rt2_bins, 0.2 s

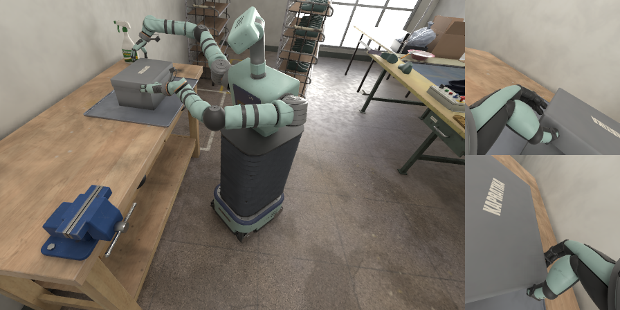R 352 -704 1020, -1 -4 -100, 100 -2 -1, 41, tips 9 11 104, 16 65 105, 4 63 104. L 447 -377 1015, -5 -96 -29, -100 5 1, 37, tips 12 -12 104, 18 -62 105, 3 -60 105. Camera 770 634 1490, -50 -55 -67, -78 62 7

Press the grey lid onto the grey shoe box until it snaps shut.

0 128 128 124 129 129 128 174 128 128 128 128 128 128 128 128 128 128 128 125 129 128 128 186 128 128 128 128 128 128 128 128 128
